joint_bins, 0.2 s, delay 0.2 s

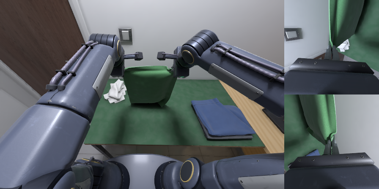R joints 27 1 58 98 -42 59 -50, 474 -154 1165, 66 -1 -75, 75 -2 66, 4. L joints -102 35 -97 95 13 50 -87, 479 95 1164, 66 -1 -75, -75 1 -66, 3. Torso joints 451. Base. Head 0 49. Camera 50 -1 1463, 66 0 -75, 0 -100 0

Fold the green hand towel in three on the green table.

128 119 123 140 140 125 124 4 118 127 123 140 127 130 130 2 128 128 128 128 128 128
